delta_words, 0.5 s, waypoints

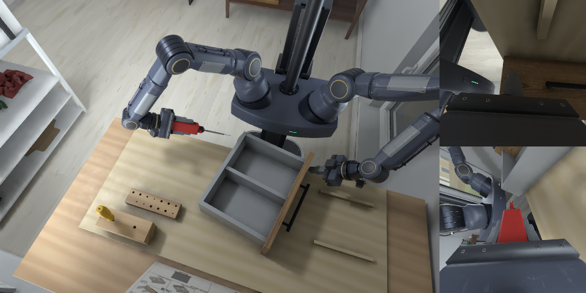R -139 858 599, 91 40 9, -29 79 -55, 42. L 347 910 427, -59 72 36, -52 0 -86, 0. Base. Camera 988, -1 86 51, 100 2 0

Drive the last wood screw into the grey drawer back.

R right 29 down 35 away 72 tipaway 17 cw 22 tipright 19 close 10 L right 0 B500500500
